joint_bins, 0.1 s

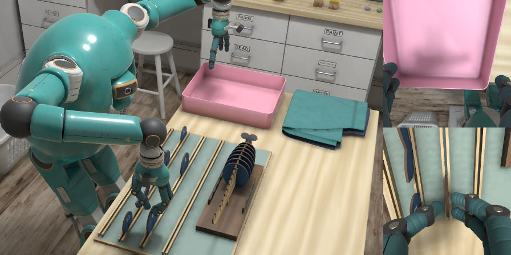R joints 99 103 -83 109 104 -81 27, 421 -424 96, 0 1 -100, 100 1 0, 9, tips 0 -14 145, 12 13 147, -12 13 147. L joints 77 85 -28 124 -72 109 -28, 373 287 189, 1 0 -100, 0 -100 0, 126, tips 0 75 145, 12 -74 147, -12 -74 147. Torso joints 439. Base. Camera 830 -1384 1062, -25 78 -57, 94 33 4

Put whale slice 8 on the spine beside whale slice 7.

128 128 128 128 128 129 128 4 128 129 128 128 126 128 128 127 128 128 128 128 128 128 128 128 255 128 128 128 128 128 128 128 128 128 128 128 128 128
